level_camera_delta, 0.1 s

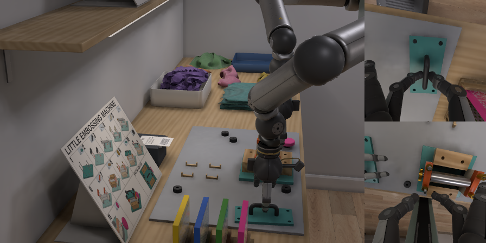R 291 622 1470, 1 100 1, -6 -1 100, 26, tips 0 -23 145, 23 102 129, 0 21 147, -23 102 129. L 223 714 1252, -1 100 -1, -12 -1 -99, 6, tips 0 14 145, 23 -99 132, 0 -10 146, -23 -99 132. Base. Camera 765, 0 35 94, 100 1 0

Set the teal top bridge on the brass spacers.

R500500501500500500501t500500500i500500500m500499500r500500500 L500499500500500500494t500483491i500506505m500528484r500506505 B500500500
